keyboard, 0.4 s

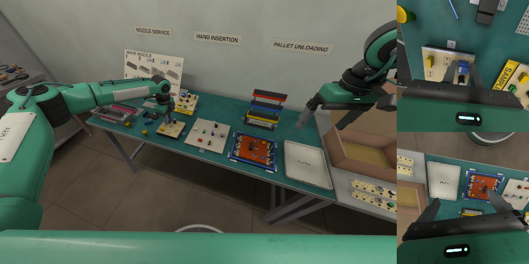R 357 292 291, 0 100 0, -100 0 1, 110. L -164 526 562, 1 100 0, 34 0 94, 31. Camera 563, 0 74 67, 100 0 0

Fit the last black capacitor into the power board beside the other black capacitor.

L> d3 r15
